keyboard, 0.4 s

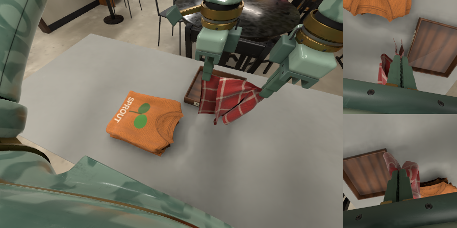R 225 238 216, -5 100 2, -41 0 -91, 2. L 94 240 274, 6 100 -3, 40 0 92, 2. Base. Camera 456, 0 84 54, 100 0 0

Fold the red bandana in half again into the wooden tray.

R> x2 L> x2
